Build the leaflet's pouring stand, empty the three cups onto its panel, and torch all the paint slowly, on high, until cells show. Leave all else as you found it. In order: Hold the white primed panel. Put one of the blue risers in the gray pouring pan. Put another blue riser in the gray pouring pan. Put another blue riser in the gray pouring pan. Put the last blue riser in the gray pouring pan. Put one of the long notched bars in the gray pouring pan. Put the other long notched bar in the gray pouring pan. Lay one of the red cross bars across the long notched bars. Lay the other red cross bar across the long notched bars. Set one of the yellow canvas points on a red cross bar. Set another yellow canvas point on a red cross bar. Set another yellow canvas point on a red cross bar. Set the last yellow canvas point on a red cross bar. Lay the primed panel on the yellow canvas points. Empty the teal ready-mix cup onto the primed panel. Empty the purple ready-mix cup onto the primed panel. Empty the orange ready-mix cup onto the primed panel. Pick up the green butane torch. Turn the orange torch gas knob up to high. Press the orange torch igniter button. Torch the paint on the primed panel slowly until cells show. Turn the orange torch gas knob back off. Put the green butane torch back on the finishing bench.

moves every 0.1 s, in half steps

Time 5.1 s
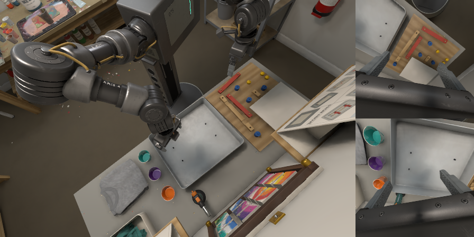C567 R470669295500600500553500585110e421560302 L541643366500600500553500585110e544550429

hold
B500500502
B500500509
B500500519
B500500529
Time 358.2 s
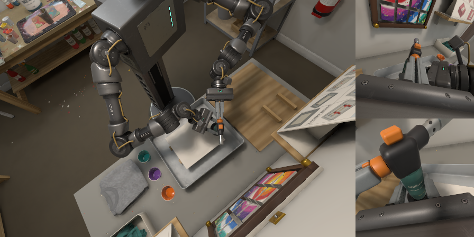C567 R526687308582552474457525413038e414670290 L522666314497527404400497502004e571637427

L500500500498504484500
L500500500500502494516
hold
hold
L500500500
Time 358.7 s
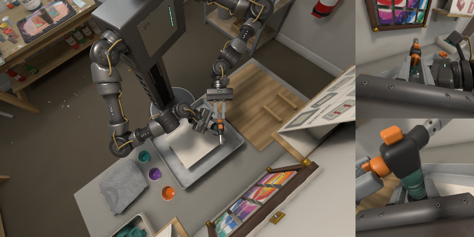C567 R526687309581552474457525413038e414670290 L522667314497527404400504504020e571636427

L500498504e502494500
L500494518e506492508
L500490534e514492524
L500484554e520492538
L502482564e522492546
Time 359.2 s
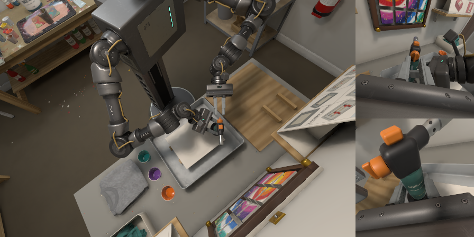C567 R526688308581552474457525413038e414670290 L523665320497527404400505504020e573634431

L502484554e518494540
L500490534e512494526
L500494514
L500498504
hold
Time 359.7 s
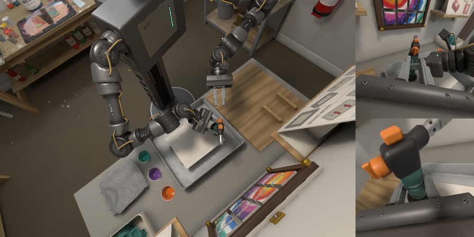C567 R526688308581552474457525413038e414670290 L523662328497527404400505504020e576633437

hold
R496498486498496500500 L510498510
R490498466496490498500 L524494518
R484500436492480496500 L538492528
R478500414488472496500 L546490534
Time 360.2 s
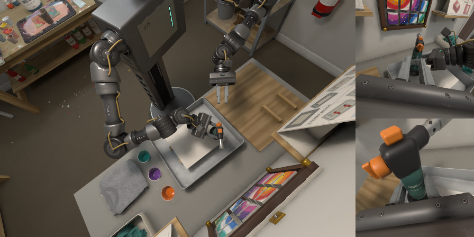C567 R525688304583551477461523411038e407667288 L526662331497527404400504504020e578632443

R474500400486468496500 L552490538
R472500396486466496500 L554488538e516478560
R472500396486466496500 L552490538e514478560
R472500396486466496500 L552490538e512480562
R470502398488466496500 L550490536e508482556
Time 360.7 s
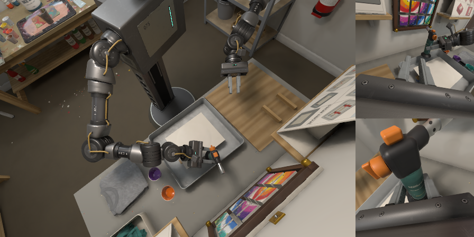C567 R517688275588547499493511401038e393655282 L541659342497527404400505504020e582627459

R470500396488466496500 L548490534e506482554
R472502398486468496500 L534494526e504488542
R470506398486470496500 L524496518e502492528
R464530412492478496500 Le502496514
R460554424496488498500 L504498502
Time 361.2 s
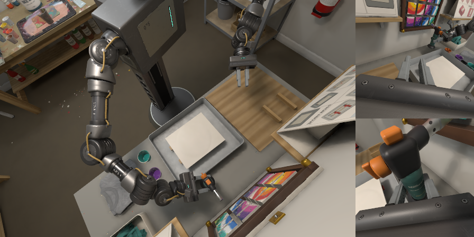C567 R509691249588544519521500402038e401647278 L549657347497527404400505504020e583624469

R458572434
R460574440
R468566452
R478552464
R488538478
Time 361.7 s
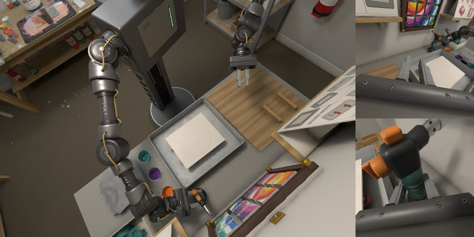C567 R500708234588544520523500403038e418648279 L549657347497527404400505504020e583624469

R494530490
R498524496500500500500
R498520500
R500512500
hold
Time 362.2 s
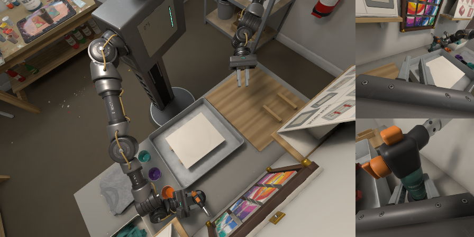C567 R499714233587544520523500403038e426651281 L549657347497527404400505504020e583624469

hold
R500502500500500500520
hold
hold
hold
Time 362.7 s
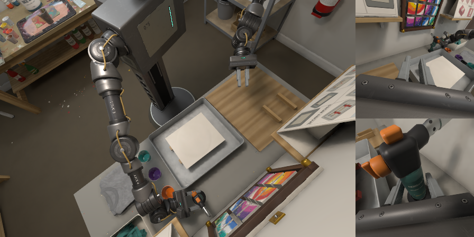C567 R499715233587544521523500403057e426651281 L549657347497527404400504504020e583624469

hold
hold
R498498500
R488492498
R474486496
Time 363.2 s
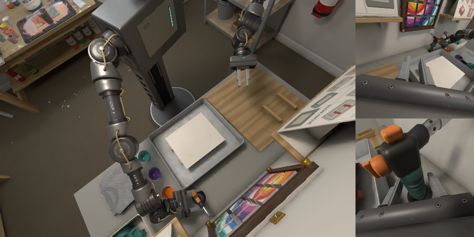C567 R499714233587544521523500403058e425650281 L549657347497527404400504504020e583624469

R452476490 L498500500
R438466490
R430454500
R432444516
R436436530e364472504
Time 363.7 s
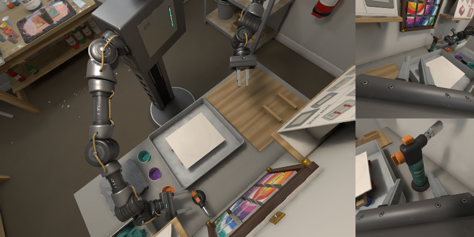C567 R485706232587544520523500403058e402645277 L549657347497527404400504504020e583624468

R442432538
R454440538
R464454530
R476470522
R486482514
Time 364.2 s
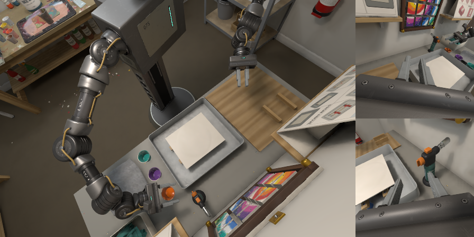C567 R472691240587544520523500403058e378638280 L549657348497527404400504504020e583624468

R494492506
hold
hold
hold
hold
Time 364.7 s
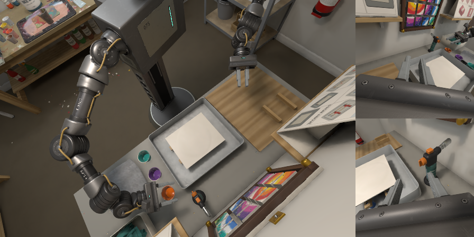C567 R471690241587544520523500403058e377638281 L549657347497527404400505504020e583624468

hold
hold
hold
hold
hold
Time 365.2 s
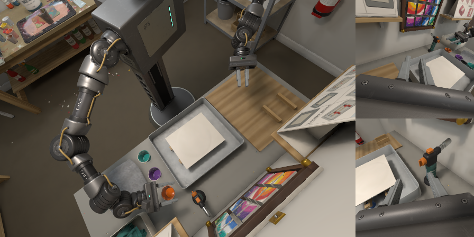C567 R471690241587544520523500403058e377638281 L549657347497527404400505504020e583624468

hold
hold
hold
hold
hold
